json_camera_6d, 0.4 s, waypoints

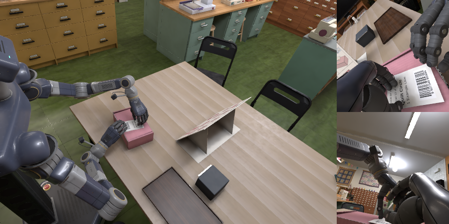R -266 69 1111, 38 -40 83, 50 -67 -55, 18, tips 15 30 124, 21 63 126, 4 63 125, -13 64 122, -27 66 109. L -184 53 1180, -11 69 72, -64 -60 49, 29, tips 14 -24 124, 21 -69 125, 4 -68 125, -12 -70 122, -28 -72 109. Base. Camera 992, 11 -69 -71
{"right": {"position": [-0.266, 0.069, 1.111], "rotation": [-0.782, -0.621, 0.055, 0.496, -0.673, -0.549], "gripper": 0.018, "thumb": [0.015, 0.030, 0.124], "index": [0.021, 0.063, 0.126], "middle": [0.004, 0.063, 0.125], "ring": [-0.013, 0.064, 0.122], "little": [-0.027, 0.066, 0.109]}, "left": {"position": [-0.184, 0.053, 1.180], "rotation": [-0.765, 0.403, -0.502, -0.635, -0.600, 0.486], "gripper": 0.029, "thumb": [0.014, -0.024, 0.124], "index": [0.021, -0.069, 0.125], "middle": [0.004, -0.068, 0.125], "ring": [-0.012, -0.070, 0.122], "little": [-0.028, -0.072, 0.109]}, "base": [0.000, 0.000, 0.000]}

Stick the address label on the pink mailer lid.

{"right": {"position": [-0.267, 0.069, 1.111], "rotation": [-0.782, -0.621, 0.055, 0.496, -0.673, -0.548], "gripper": 0.018, "thumb": [0.015, 0.030, 0.124], "index": [0.021, 0.063, 0.126], "middle": [0.005, 0.063, 0.125], "ring": [-0.013, 0.064, 0.122], "little": [-0.027, 0.066, 0.109]}, "left": {"position": [-0.185, 0.057, 1.186], "rotation": [-0.764, 0.400, -0.506, -0.635, -0.604, 0.482], "gripper": 0.034, "thumb": [0.015, -0.021, 0.125], "index": [0.020, -0.070, 0.126], "middle": [0.004, -0.071, 0.127], "ring": [-0.012, -0.069, 0.122], "little": [-0.028, -0.072, 0.109]}, "base": [0.000, 0.000, 0.000]}
